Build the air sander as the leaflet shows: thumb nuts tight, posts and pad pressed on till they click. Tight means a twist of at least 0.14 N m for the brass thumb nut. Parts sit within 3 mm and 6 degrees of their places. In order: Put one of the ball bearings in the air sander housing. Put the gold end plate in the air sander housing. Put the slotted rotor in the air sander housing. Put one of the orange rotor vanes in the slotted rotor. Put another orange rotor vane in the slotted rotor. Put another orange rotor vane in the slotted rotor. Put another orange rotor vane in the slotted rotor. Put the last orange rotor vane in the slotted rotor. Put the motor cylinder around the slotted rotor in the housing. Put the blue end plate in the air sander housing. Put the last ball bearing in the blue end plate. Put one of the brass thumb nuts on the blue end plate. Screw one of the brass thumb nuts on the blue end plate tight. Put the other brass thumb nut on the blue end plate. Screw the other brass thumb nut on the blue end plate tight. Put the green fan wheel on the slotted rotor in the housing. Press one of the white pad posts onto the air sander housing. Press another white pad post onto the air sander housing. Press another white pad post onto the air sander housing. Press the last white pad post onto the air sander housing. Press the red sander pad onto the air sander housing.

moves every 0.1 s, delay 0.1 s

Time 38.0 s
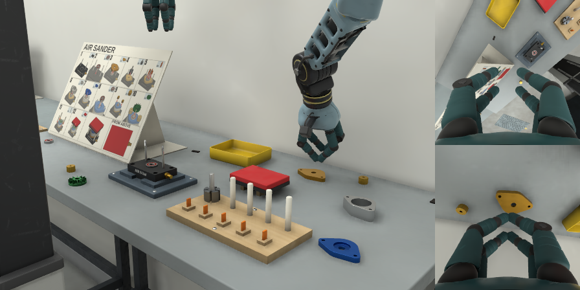C517 R557582497519593533413500550000t518495630i519508630m481507629r481493629e549486417 L466513525500600500492500400028t518522631i519478631m481478631r481522631e393453547

R499495497500496500500t500497500i500502500m500503500r500497500
R499488494499488500500t500486502i500513502m500513502r500487502
R499482486498477501500t500473502i500524502m500524502r500476502
R499480475497465501500t500473501i500526501m500525501r500475501
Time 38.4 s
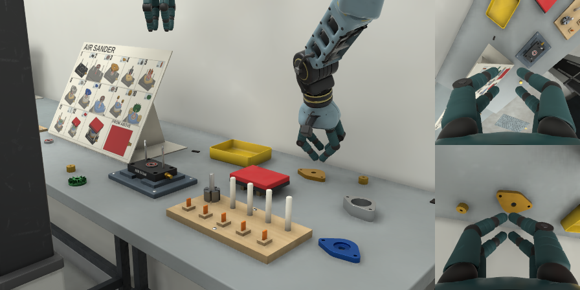C517 R557580496516593534410500544012t518486631i519514631m481514631r481487631e551484414 L466513525500600500492500400028t518522631i519478631m481478631r481522631e393453547

R498483467496455501500t500483500i500518500
R498486463496449501500i500508499
R497491464495447501500t500499500m500503500r500497500
R497494465495447500500
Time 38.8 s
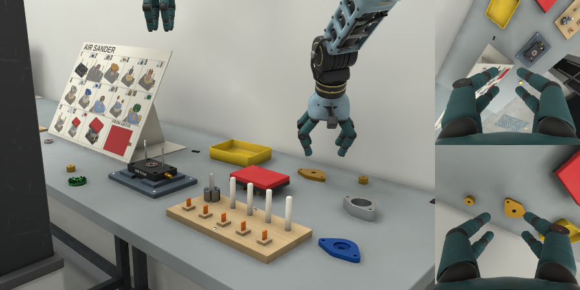C517 R556575486500594533400501497054t518465631i519535631m481535631r481466631e555478405 L466513525500600500492500400028t518522631i519478631m481478631r481522631e393453547

R497496468496447499500t500501500i500499500m500499500r500501500
R496497469496446498500
R496499470496446498500
R496499471496446497500t500501500
